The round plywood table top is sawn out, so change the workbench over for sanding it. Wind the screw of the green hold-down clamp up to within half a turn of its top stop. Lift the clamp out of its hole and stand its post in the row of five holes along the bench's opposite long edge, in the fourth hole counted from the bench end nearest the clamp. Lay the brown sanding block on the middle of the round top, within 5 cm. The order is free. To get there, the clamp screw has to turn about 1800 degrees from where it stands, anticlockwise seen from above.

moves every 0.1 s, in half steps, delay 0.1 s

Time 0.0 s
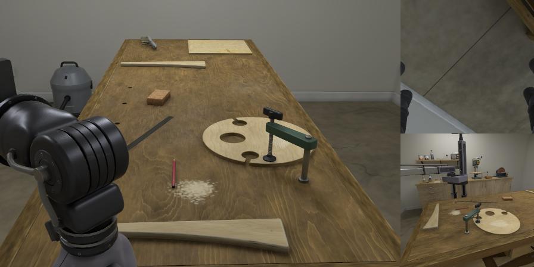C524 R469609341500600500568500573126t518426647i518574647m482574647r482426647e450547357

hold
R499500515500502500500t500506500i500494500m500494500r500506500
R499500539500504500500t500512500i500489500m500489500r500511500
R499500570500506500500t500511500i500489500m500489500r500511500
R499500597500510500500t500509499i500490499m500490499r500511499
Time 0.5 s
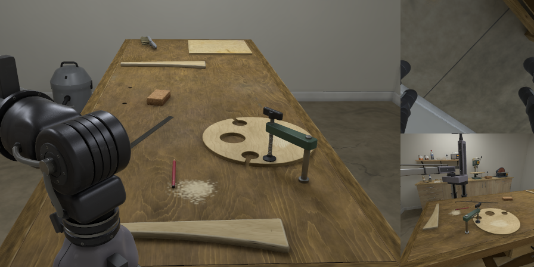C524 R469609347500600500570500572115t518435647i518565647m482565647r482435647e450547361

R499500615500512500500t500506500i500490500m500490500r500510500
R497500624500512500500t500505500i500496500m500496500r500504500
R497500626500512500500t500504500
R497500624502512500500t500504502i500485501m500485501r500515501
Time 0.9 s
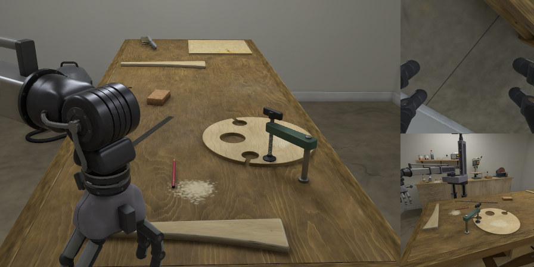C524 R468608376500600499576501564097t518444647i518557647m482557647r482444647e447547389

R497500626502512500500t500498500i500498500m500498500r500502500
R498500628500512500500t500501499
R499500625500512500500t500512499i500487499m500487499r500513499
R499500623502512500500t500502499i500503499m500503499r500497499
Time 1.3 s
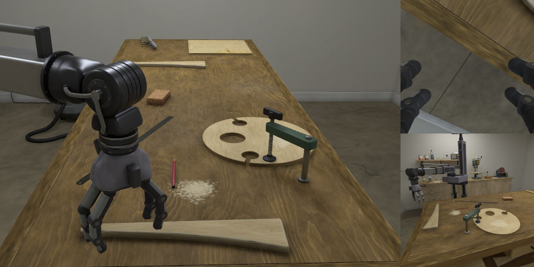C524 R468608400500600499581501558092t518445647i518552647m482552647r482448647e445547409

R497500624502512500500t500499500
R497500626502512500500
R499500625502514500500i500504500m500504500
R500500627500514500500
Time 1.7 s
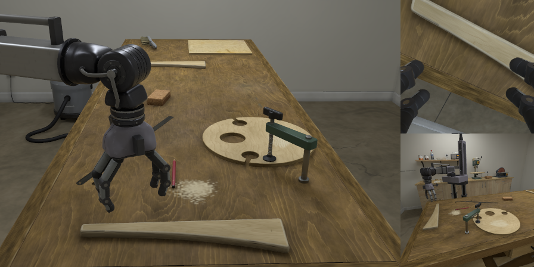C524 R467609431500600500587500548091t518446647i518554647m482554647r482446646e443547439

R497500626500512500500
R497500626502512500500
R497500624502512500500
R497500626502512500500
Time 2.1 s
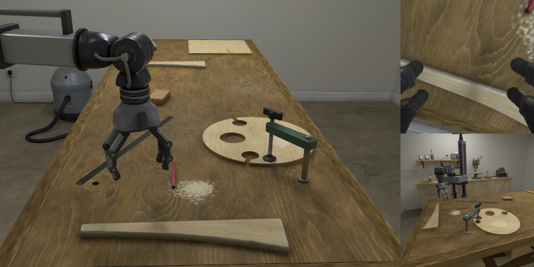C524 R466608455500600499591500541092t518446647i518554647m482554647r482446646e442547457

R497500626502512502500
R499500625502512502500
R499500623500512500500
R497500626500512500500
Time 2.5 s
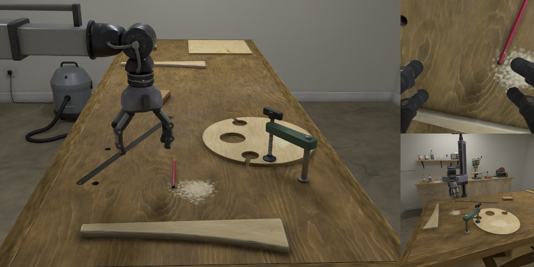C524 R466609483500600500595500532092t518446647i518554647m482554647r482446646e441547481

R498500628502512500500
R499500625502512500500
R499500623502512500500
R497500624502514500500
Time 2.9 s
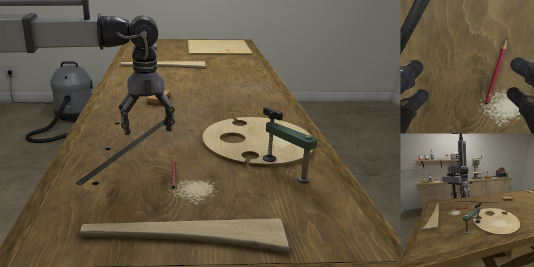C524 R465609511500600499597500523092t518446647i518554647m482554647r482446646e440547505

R498500628502514500500
R497500626500512500500
R499500623500512500500
R499500623502512500500
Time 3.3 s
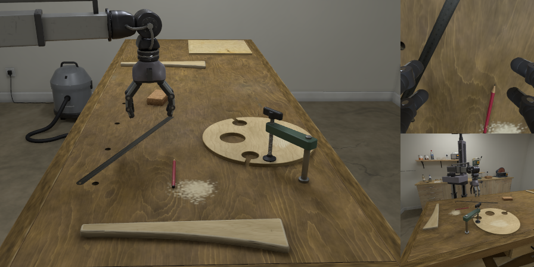C524 R464609539500600499599500513092t518446647i518554647m482554647r482446646e440547529

R499500623502512500500
R497500626502512500500
R498500628502512502500
R497500626502512502500
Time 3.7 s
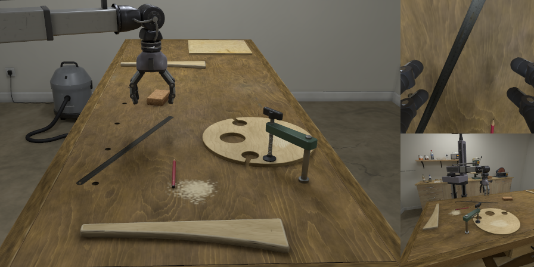C524 R463609566500600500600500504092t518446647i518554647m482554647r482446646e440547553

R497500626500512500500
R499500623500512500500
R499500625502512500500
R497500626502512500500
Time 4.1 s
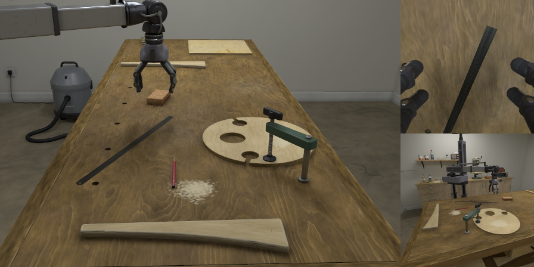C524 R463608594500600499600500494092t518446647i518554647m482554647r482446646e441547578

R497500626500512500500
R498500628500514500500
R498500617502512500500
R498500603502510500500
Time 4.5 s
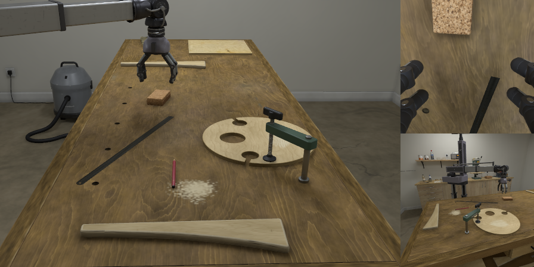C524 R462609622500600499599500485092t518446647i518554647m482554647r482446646e442547604

R498500584502508500500
R500500564500506502500
R500500537
R499500515502502500500
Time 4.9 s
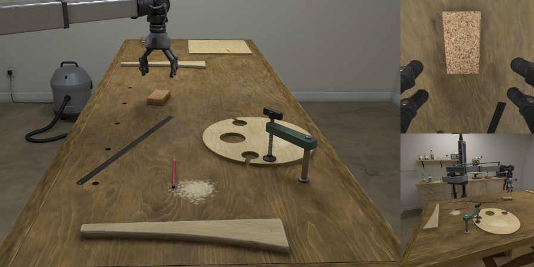C524 R462609639500600499598500479092t518446647i518554647m482554647r482446646e443547621

hold
hold
hold
hold
R496500511t500506500i500497500m500497500r500504500
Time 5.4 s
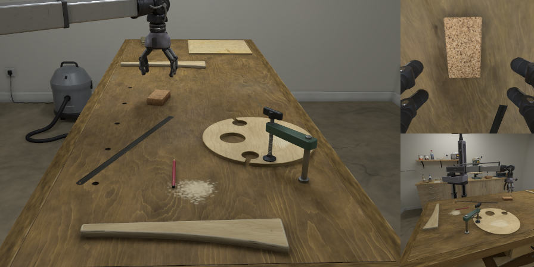C524 R461609639500600500598500479092t518446647i518554647m482554647r482446646e443547622

R494500520500502500500i500496500m500496500r500506500
R495500515i500496500m500496500
Rt500499500i500499500m500499500r500502500
Rt500507500i500488500m500488500r500512500
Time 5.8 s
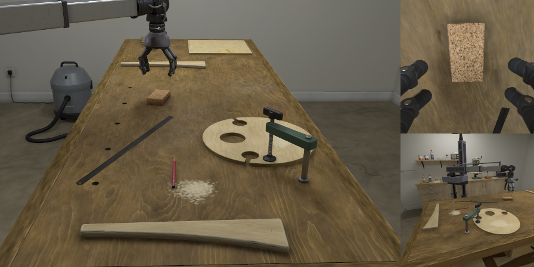C524 R460609642500600500597500478083t518451647i518551647m482551647r482451646e442547625

Rt500498500i500498500m500498500r500501500
Rt500503500i500493500m500493500r500507500
R500508500t500498500i500503500m500503500r500495500e500508502
R500524500e500524502
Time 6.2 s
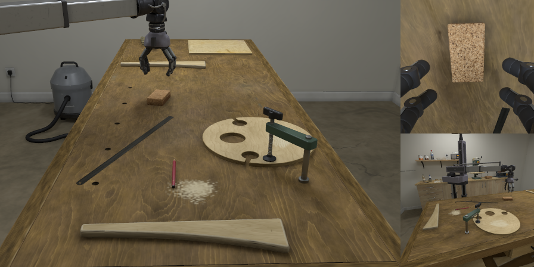C524 R460609642500600500597500478077t518452647i518545647m482545647r482456646e442547625

R500540502t500499500e500538502
R500552502e500544502
R500560500e500546502
R500558500e500544500
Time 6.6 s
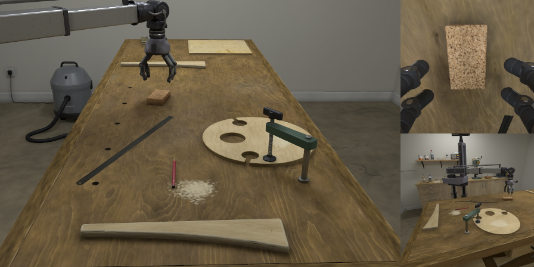C524 R460616642500600500597500478079t518452647i518547647m482547647r482452646e442554625

R500554500e500542500
R500556500e500542500
R500556500e500544500
R500552500e500544500
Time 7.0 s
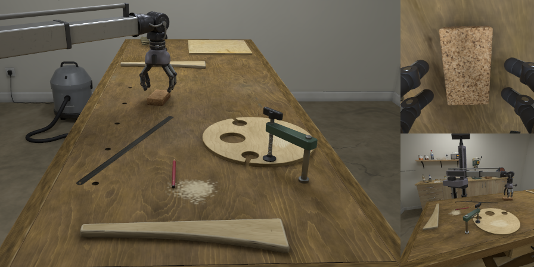C524 R460626642500600500597500478079t518452647i518547647m482547647r482452646e442564625

R500540500e500540500
R500522500e500522500
hold
hold
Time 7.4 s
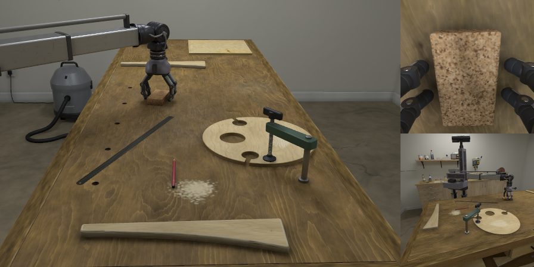C524 R460634642500600500597500478079t518452647i518547647m482547647r482452646e442572625

hold
hold
Rt500503500i500498500m500498500r500502500
Rt500508500i500493500m500493500r500508500
Rt500512500i500489500m500489500r500512500
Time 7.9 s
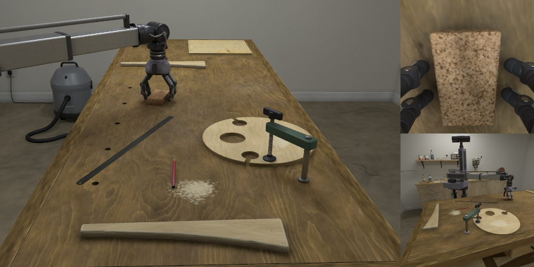C524 R460634642500600500597500478077t518454647i518547647m482547647r482453646e442572625

Rt500502500i500497500m500497500r500504500
Rt500512498i500481497m500481497r500519497
Rt500503500i500497500m500497500r500503500
Rt500507499i500490499m500490499r500510499
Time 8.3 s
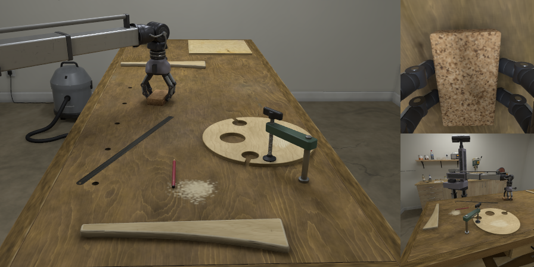C524 R460634642500600500597500478058t518463646i518537646m482537646r482463646e442572625

Rt500519496i500474493m500473493r500527493
Rt500528492i500460486m500460486r500540486
Rt500525494i500465489m500464489r500536489
Rt500520495i500470492m500470492r500530492
Rt500517496i500475494m500475494r500525494
Rt500514497i500478495m500478495r500522495
R500498500t500512497i500481496m500481496r500519496
R500490500t500511498i500482497m500482497r500518497e500490500
R500476500i500483497r500518497e500476500
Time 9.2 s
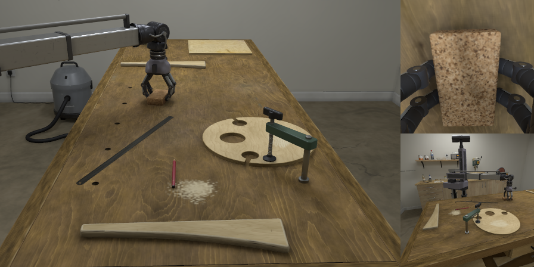C524 R460633642500600500597500478057t518463646i518536646m482536646r482464646e442571625

R500462500t500513498i500481496m500481496r500520496e500464500
R500458500e500458500
R500468500e500468500
R500486500
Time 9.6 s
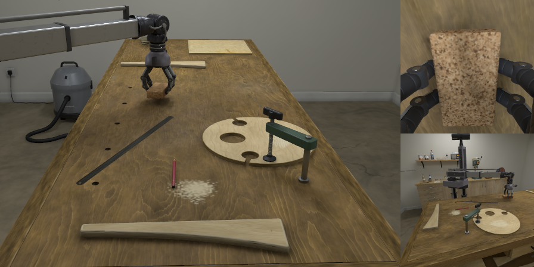C524 R460626642500600500597500478057t518463646i518536646m482536646r482464646e442565625

hold
hold
R516500482500512500500
R534500462500526500500
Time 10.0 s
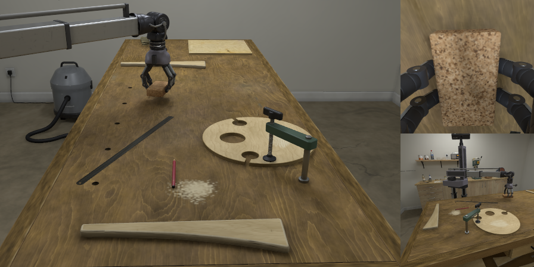C524 R461625642500600500597500477057t518463646i518536646m482536646r482464646e442563625

R554500441500540500500
R569500425500552500500
R580500417500558500500
R585500411500562500500
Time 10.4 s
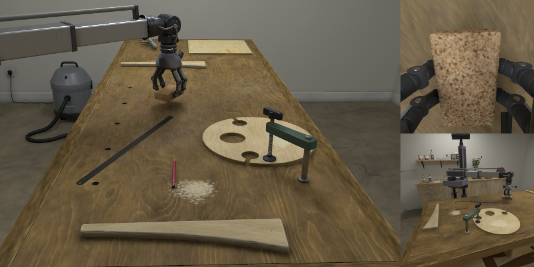C524 R474625628500600500584500446057t518463646i518536646m482536646r482464646e452563615

R583500412498560500500
R583500412498560500500
R586500409500562500500
R584500409500562498500
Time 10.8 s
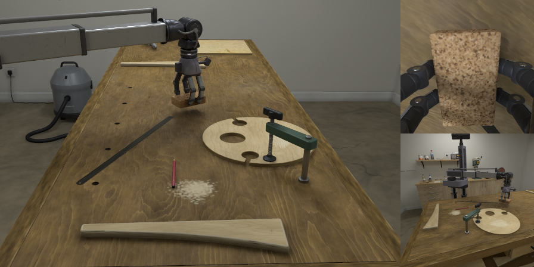C524 R492625609499600500551500414057t518463646i518536646m482536646r482464646e469563598

R584500409500562498500
R583500412500562500500
R585500411500562500500
R585500411498562500500
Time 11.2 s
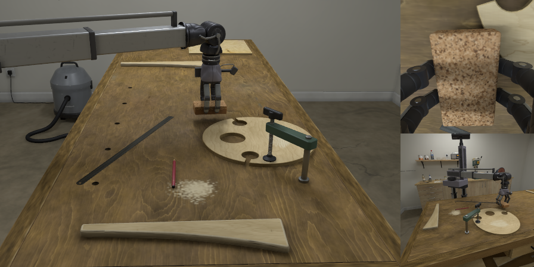C524 R511625589500600501506501400057t518463646i518536646m482536646r482464646e486563580

R585500411498562500500
R583500412500562498500
R582500410500562498500
R583500412500560500500
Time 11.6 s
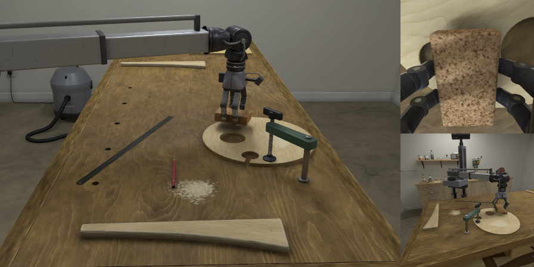C524 R530625569500600500459500409057t518463646i518536646m482536646r482464646e504563564

R577500421500554500500
R566500430498548500500
R547500446498538500500
R536500461500528498500
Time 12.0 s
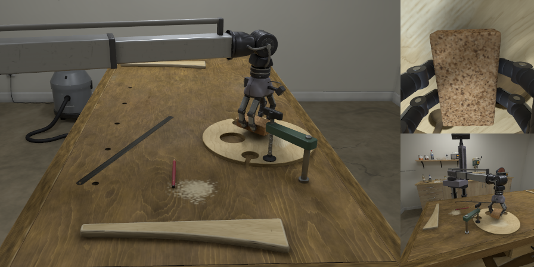C524 R547625552499600500425499434057t518463646i518536646m482536646r482464646e523563546

R518500482500514498500
hold
hold
hold
R500500500
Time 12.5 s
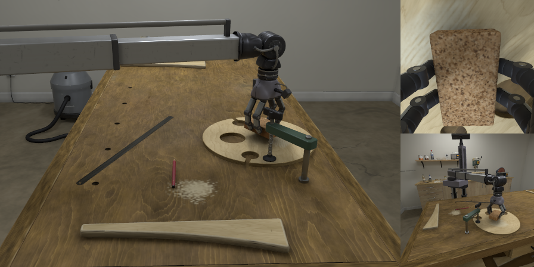C524 R549625549500600500421500438057t518463646i518536646m482536646r482464646e525563544

R500504500
R500516500e500516500
R500528500e500528500
R500532500e500532500
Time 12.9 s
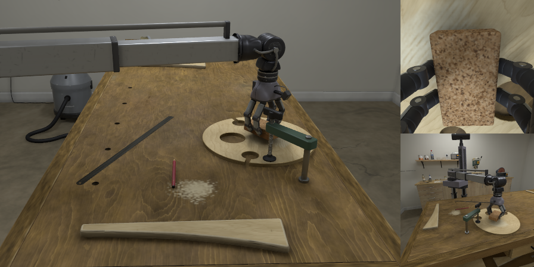C524 R549627549500600500421500438057t518463646i518536646m482536646r482464646e525565544

R500524500e502524500
hold
hold
hold
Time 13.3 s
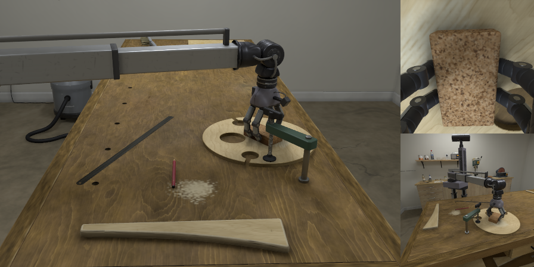C524 R549631549500600500421500438057t518463646i518536646m482536646r482464646e525570544

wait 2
Rt500508499i500488498m500488498r500512498
Rt500501500i500498500m500498500r500502500
Rt500499500i500501500m500501500r500499500
Rt500498500i500501500m500501500r500499500
Rt500498500i500502500m500502500r500498500
Rt500498500i500502500m500502500r500498500
Rt500493500i500508500m500508500r500493500
Rt500494500i500507500m500507500
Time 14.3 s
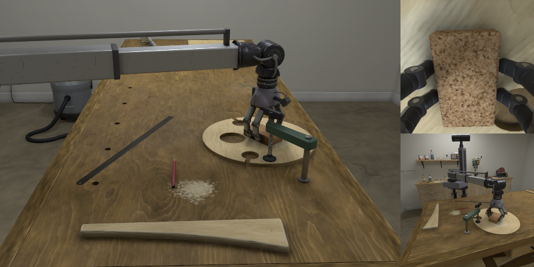C524 R549631549500600500421500438063t518460646i518539646m482539646r482461646e525570544

Rm500505500
hold
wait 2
R500498500
R500490500e500490500
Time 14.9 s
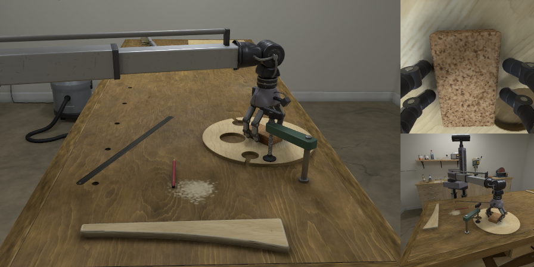C524 R549631549500600500421500438075t518455646i518545646m482545646r482455646e525570544

R500476500e500476500
R500460500e500464500
R500448500e500456500
R500444500e500456500
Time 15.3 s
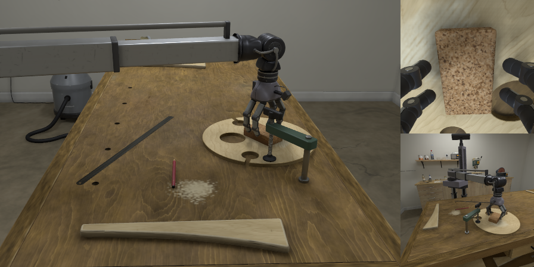C524 R549625549500600500421500438075t518455646i518545646m482545646r482455646e525565544

R500444500e500458500
R500444500e500456500
R500444500e500458500
R500444500e500456500
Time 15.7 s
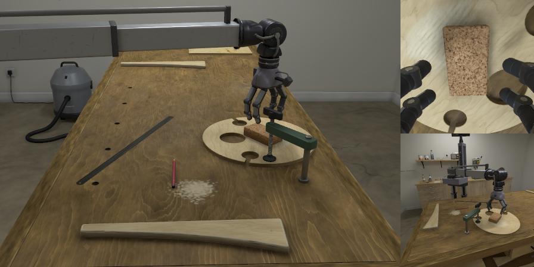C524 R549615549500600500421500438075t518455646i518545646m482545646r482455646e525555544

R500444500e500456500
R500444500e500456500
R500446500e500456500
R500456500e500456500
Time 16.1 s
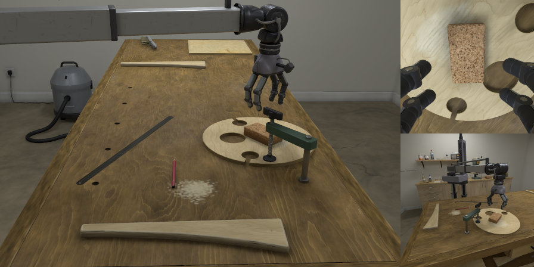C524 R549605549500600500421500438075t518455646i518545646m482545646r482455646e525545544

R500470500e500470500
hold
hold
hold
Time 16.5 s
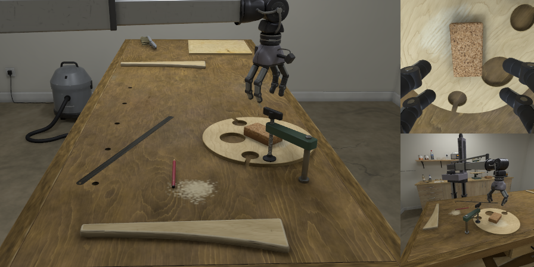C524 R549600549500600500421500438075t518455646i518545646m482545646r482455646e525538544

hold
R481500488t500502500i500498500m500498500r500502500
R462500469t500508500i500492500m500492500r500508500
R450500443t500512500i500488500m500488500r500513500
